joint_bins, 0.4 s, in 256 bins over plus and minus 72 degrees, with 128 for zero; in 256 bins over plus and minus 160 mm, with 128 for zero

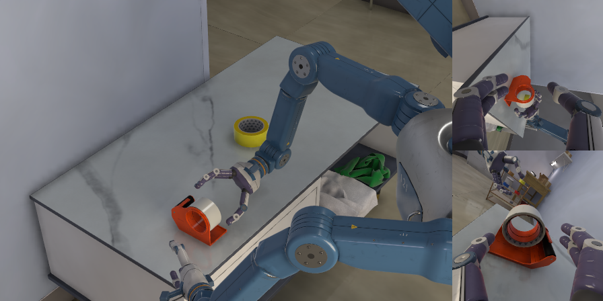R joints 102 55 87 83 -74 -118, 542 -380 79, 77 62 -14, 56 -56 61, 108, tips 0 -64 146, 12 62 147, -12 62 147. L joints 95 -18 61 117 -62 31, 656 -151 104, 31 -93 -20, 7 -18 98, 64, tips 0 41 145, 12 -39 146, -12 -39 146. Torso joints 450. Camera 640 1105 1361, -7 -80 -60, -99 10 -2

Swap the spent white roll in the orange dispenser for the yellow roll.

122 113 124 142 124 128 197 128 131 128 128 122 128 128 122 128 128 128 128 128 128 128 129 128 128 128 128 128 128 128 128 128 128
